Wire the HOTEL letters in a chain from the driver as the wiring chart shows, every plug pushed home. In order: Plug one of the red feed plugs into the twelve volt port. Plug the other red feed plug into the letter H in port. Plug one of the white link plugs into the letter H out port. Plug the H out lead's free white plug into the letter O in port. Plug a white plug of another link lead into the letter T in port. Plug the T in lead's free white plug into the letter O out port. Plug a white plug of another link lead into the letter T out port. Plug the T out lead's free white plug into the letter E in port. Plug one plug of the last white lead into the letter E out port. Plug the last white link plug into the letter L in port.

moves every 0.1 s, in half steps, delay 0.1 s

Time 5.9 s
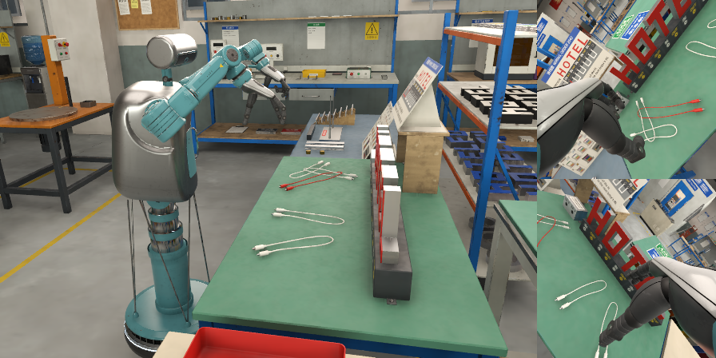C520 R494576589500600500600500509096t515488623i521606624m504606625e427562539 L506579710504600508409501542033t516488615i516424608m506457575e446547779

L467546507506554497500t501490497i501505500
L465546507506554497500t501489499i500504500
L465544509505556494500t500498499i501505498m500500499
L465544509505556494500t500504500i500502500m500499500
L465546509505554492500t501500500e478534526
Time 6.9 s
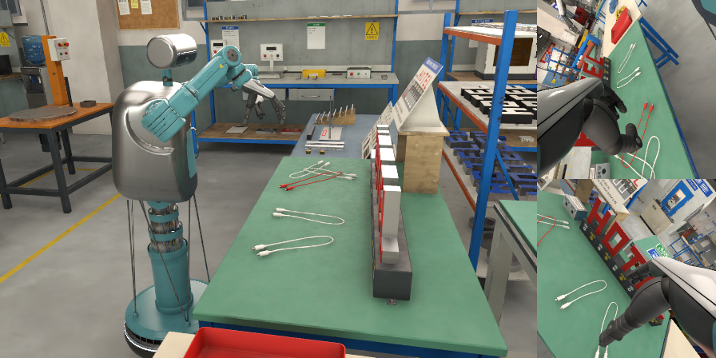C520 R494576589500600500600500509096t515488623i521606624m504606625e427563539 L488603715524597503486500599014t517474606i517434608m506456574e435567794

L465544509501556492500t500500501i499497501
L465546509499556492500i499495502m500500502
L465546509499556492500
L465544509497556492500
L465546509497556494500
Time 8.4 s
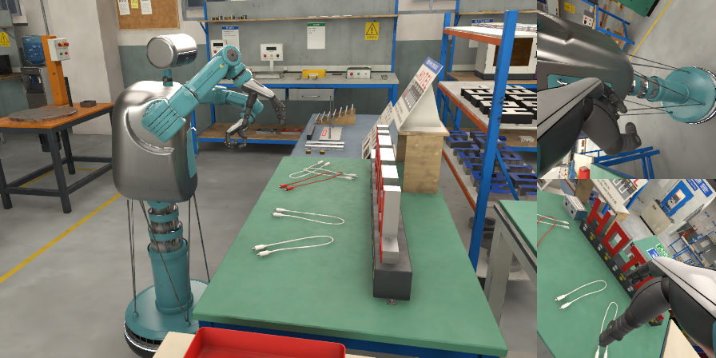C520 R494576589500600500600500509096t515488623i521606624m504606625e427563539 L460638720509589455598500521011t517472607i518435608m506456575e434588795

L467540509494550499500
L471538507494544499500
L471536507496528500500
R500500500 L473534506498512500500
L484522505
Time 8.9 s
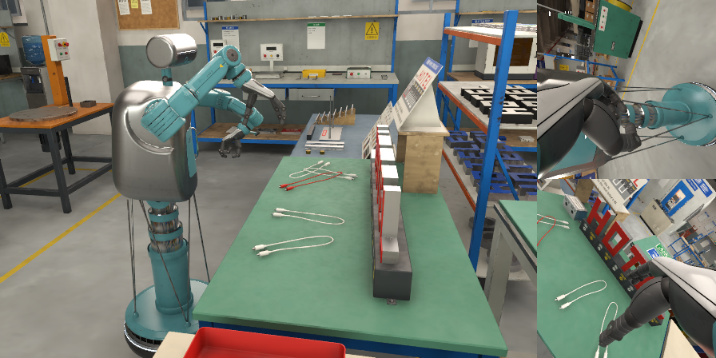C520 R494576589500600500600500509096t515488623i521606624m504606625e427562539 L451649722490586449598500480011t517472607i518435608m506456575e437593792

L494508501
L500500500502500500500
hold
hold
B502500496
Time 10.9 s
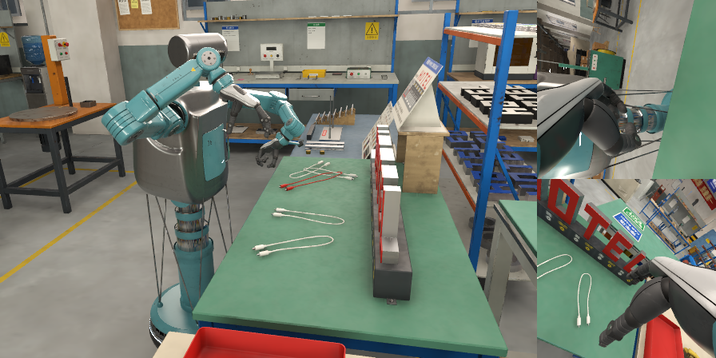C520 R483576554500600500595500469096t515488623i521606624m504606625e402562534 L493652694471586458581500442011t517472607i518435608m506456575e510594763

B529514435
B529514435
B527513440
B523511450
B516508464
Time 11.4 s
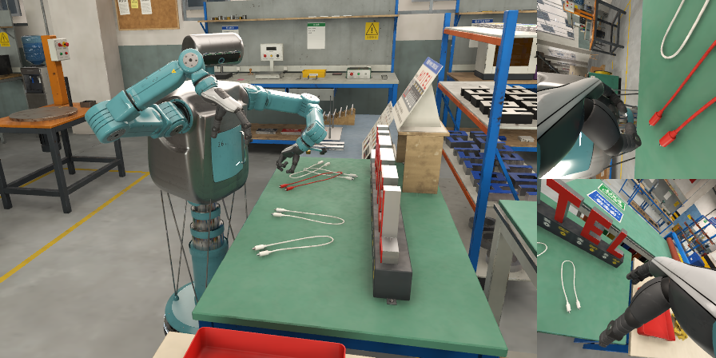C520 R471576541500600500585500448096t515488623i521606624m504606625e387562541 L514652676461586466565500424011t517472607i518435608m506456575e546594739

B509504480
hold
hold
hold
hold
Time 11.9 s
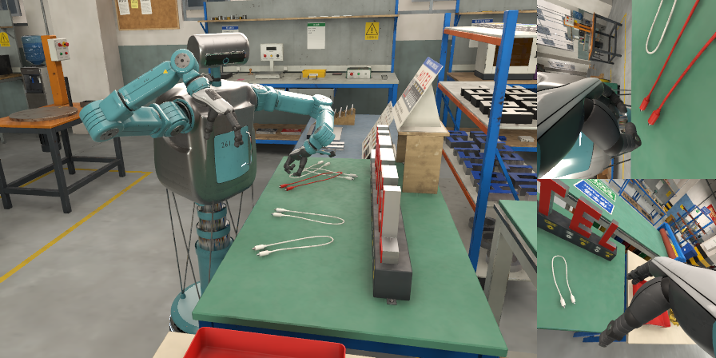C520 R467576538500600500581500442096t515488623i521606624m504606625e383562544 L519652669459586469560500420011t517472607i518435608m506456575e555594729

hold
L498516500
L498532500
L496542498
L498544498
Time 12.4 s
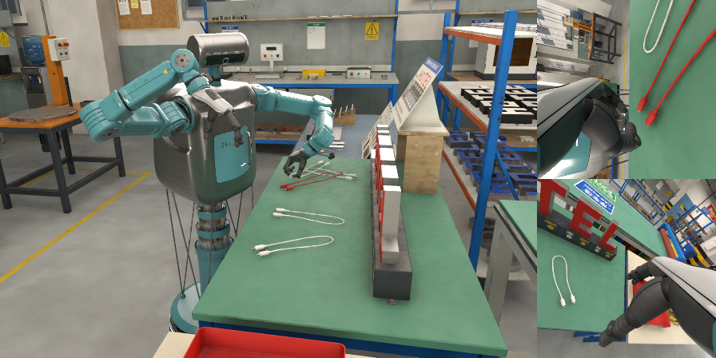C520 R467576538500600500581500442096t515488623i521606624m504606625e383562544 L518655669459586469560500420011t517472607i518435608m506456575e555595729

L498544500
L498540500
L502528496
L507518493
L507514489500500500500
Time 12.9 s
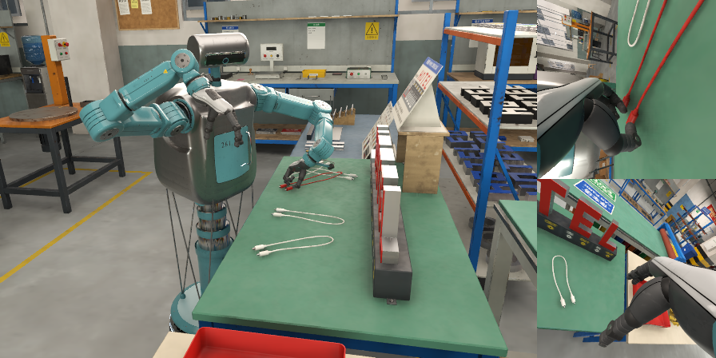C520 R467576538500600500581500442096t515488623i521606624m504606625e383562544 L518665668459586469560500420011t517472607i518435608m506456575e554600727

L505512490
L505512492
L504514496
L502510498
Lt501500500
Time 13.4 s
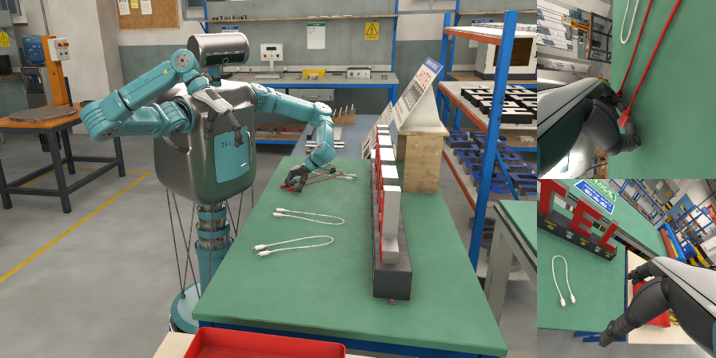C520 R467576538500600500581500442096t515488623i521606624m504606625e383562544 L520668666459586469560500420011t517471606i518434607m506456575e554602724

Lt501495500i501504501
hold
hold
Li500504501
Li500504501
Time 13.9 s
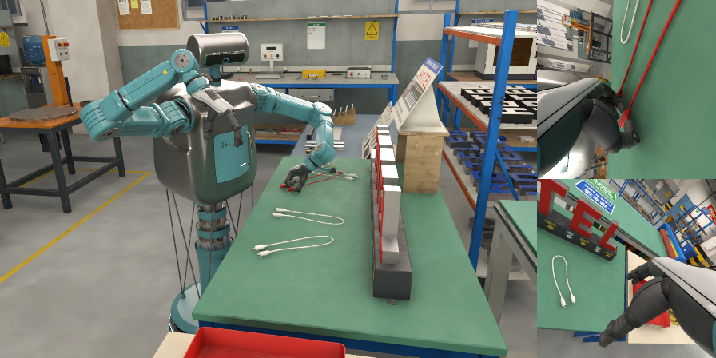C520 R466576538500600500581500442096t515488623i521606624m504606625e383562544 L519668666459586469560500420006t517467606i518437607m506456575e554602724

Li500504501
Lt500498501i500504501
Li500499501
Lt501495497i501505497m500500498
Lt502488493i502512493m500500497
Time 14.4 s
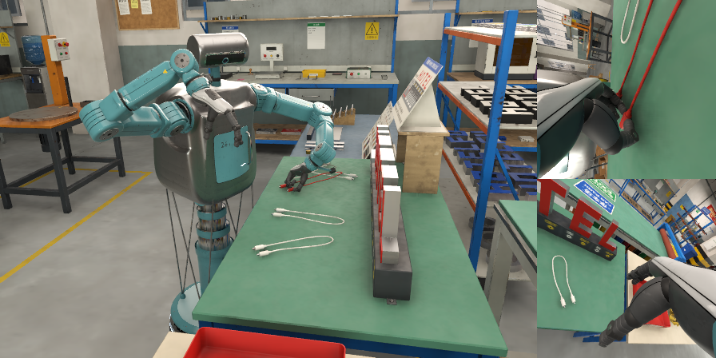C520 R466576538500600500581500442096t515488623i521606624m504606625e383562544 L520668666459586469560500420003t517466606i518439607m506456575e554602724

Lt503483489i504518489m500500497
Li504517491m500500497
Li504518491m500500497
Lm500500497
Li504518490m500500497
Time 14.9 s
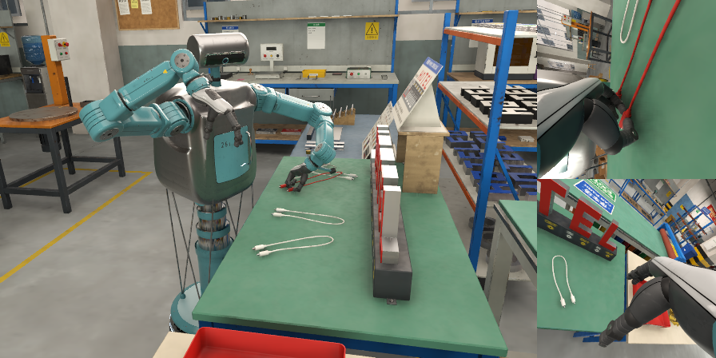C520 R467576538500600500581500442096t515488623i521606624m504606625e383562544 L520669666459586469560500420001t517464605i518440606m506456570e554602724

hold
Lm500500497
L502504500
L509490507500494500500m500500497
L518474518500484500500
L531466533500468500500t502483490i504517490m500499498e492464566
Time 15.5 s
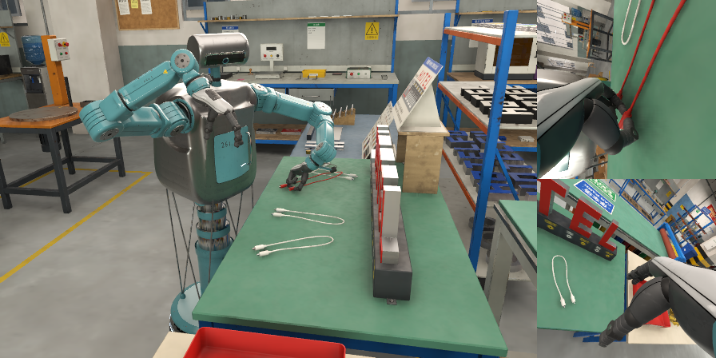C520 R467576538500600500581500442096t515488623i521606624m504606625e383562544 L521667667460586468562500422001t518464605i518441607m506456565e554601725

L540466544500454498500t501487493i503513493m500499498
L546472550502446498500t501492496i502509496m500499498
L547476552502444498500t500493497i501508496
L549480553502444500500
L551484555502446500500
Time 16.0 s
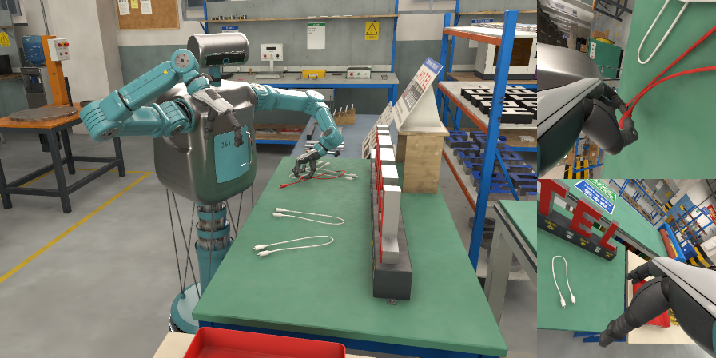C520 R467576538500600500581500442096t515488623i521606624m504606625e383562544 L533659679479587456590499456001t518464605i518441607m506455562e548592747

L551486555504446500500
L551488553504446500500
L551488553502444500500t501491496i502509495
L551488553502444498500
L551490555504446500500t501492496
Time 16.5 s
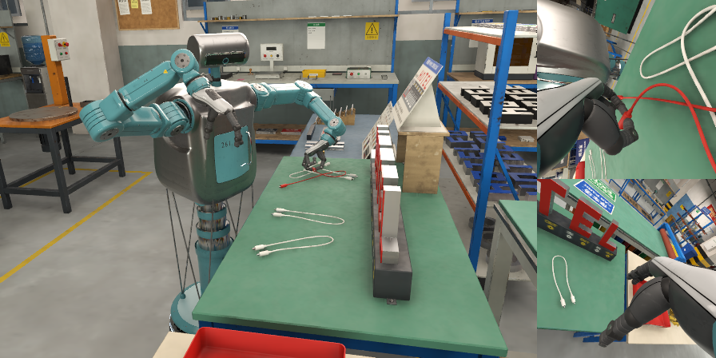C520 R467576538500600500581500442096t515488623i521606624m504606625e383562544 L547656693502588453600500505001t518464606i518441607m506455562e537582764

L553492553504446500500
L553492553502444500500
L551492553502444500500
L551494555502446500500
L553494553502446502500e466488521
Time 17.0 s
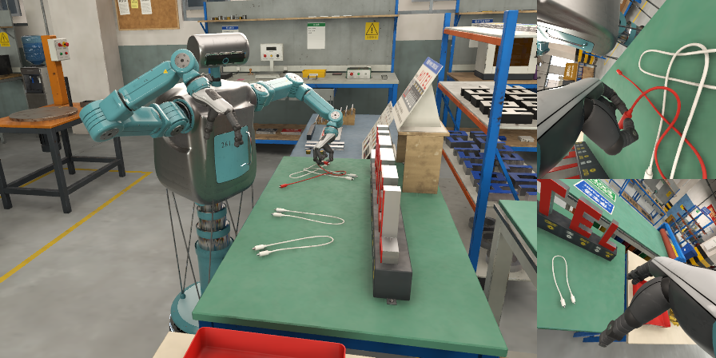C520 R467576538500600500581500442096t515488623i521606624m504606625e383562544 L562654707523589462585500552001t518464605i519441608m506455562e526575772

L553494553502444502500
L554494551502444502500
L554496551502446502500
L556498551502446502500
L552500547502450502500
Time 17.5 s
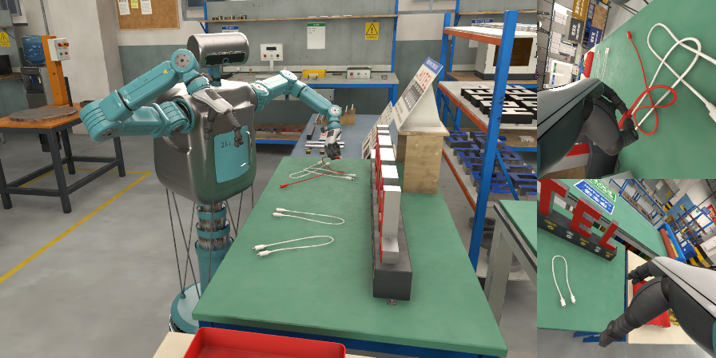C520 R467576538500600500581500442096t515488623i521606624m504606625e383562544 L577652721537591478550500587001t518464605i519441608m506455562e519572776

L547500540502456500500
L541502532502470500500
L538502524500484500500
L523502512
hold
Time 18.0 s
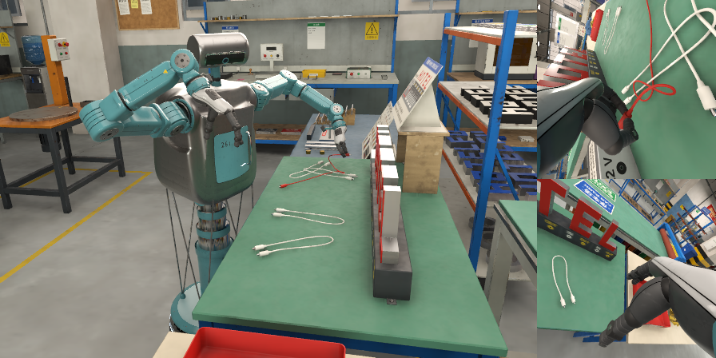C520 R467576538500600500581500442096t515488623i521606624m504606625e383562544 L588653731540591490523500597001t518464605i519441608m506455562e519572776

L500500500
hold
hold
L514508501
L530514505
L547522508
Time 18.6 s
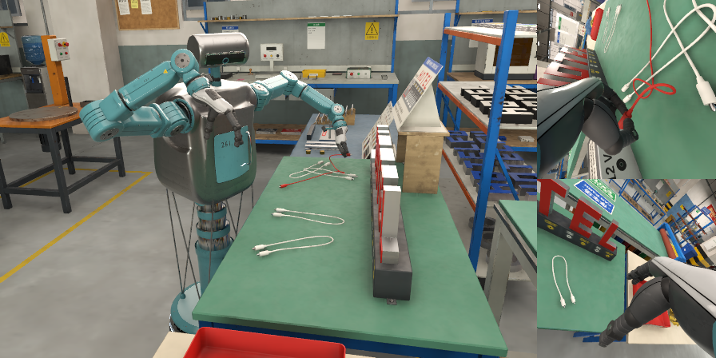C520 R467576538500600500581500442096t515488623i521606624m504606625e383562544 L589653731540591490523500597001t518464605i519441608m506455562e520573776

L557526511502500500500
L557524509t501493497
L554520507
L544514502
L534510499
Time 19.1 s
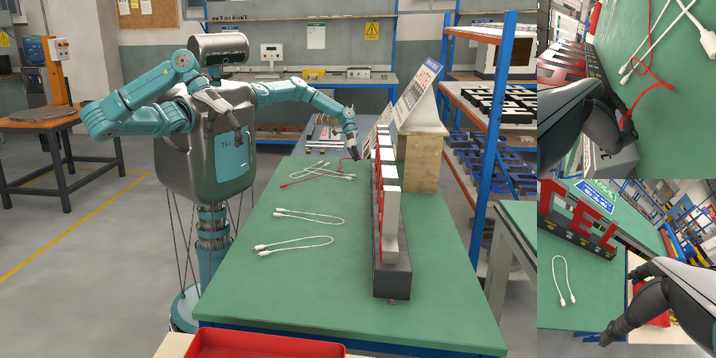C520 R467576538500600500581500442096t515488623i521606624m504606625e383562544 L603659733540591490524500597001t518465606i519441607m506455562e532580768

L518504498
hold
L500500500
hold
hold
L504500500501500506500
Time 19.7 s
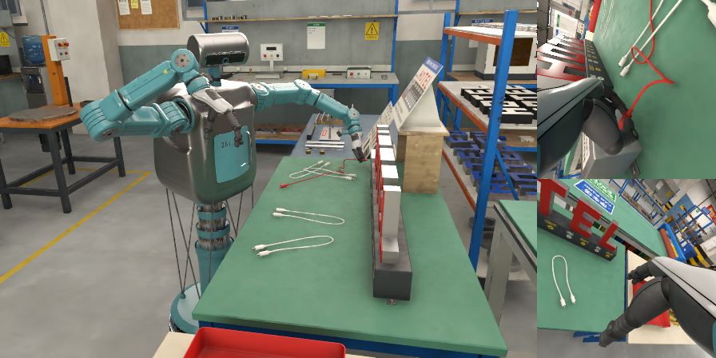C520 R467576538500600500581500442096t515488623i521606624m504606625e383562544 L607660733540591491524499597002t518465606i519441607m506455562e535582765

L506500501501500512500
L510500499501500510500
L512500497
L512498497
L510500497
